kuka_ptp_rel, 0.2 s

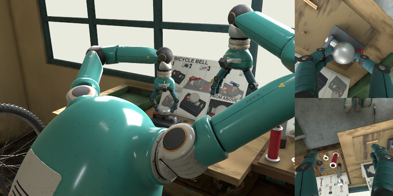R joints 158 76 -83 107 129 -106 -20, 404 -172 282, 0 0 -100, 0 100 0, 126, tips 0 -75 146, 12 74 147, -12 74 147. L joints 132 80 -84 112 -72 90 -168, 484 213 103, 0 0 -100, -66 75 0, 51, tips 0 35 146, 12 -33 146, -12 -33 147. Torso joints 307. Base. Camera -365 -621 603, 63 70 -35, 74 -68 -3

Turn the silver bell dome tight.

L: PTP_REL {A1 0.12, A2 0.05, A3 -0.01, A4 -0.05, A5 0.08, A6 0.08, A7 2.80}
L: GRIP(54.3)
L: SET_thumb({thumb_x 0.0, thumb_y 3.3, thumb_z 0.4})
L: SET_index({index_x 0.0, index_y -2.7, index_z 0.2})
L: SET_middle({middle_x 0.0, middle_y -2.8, middle_z 0.2})
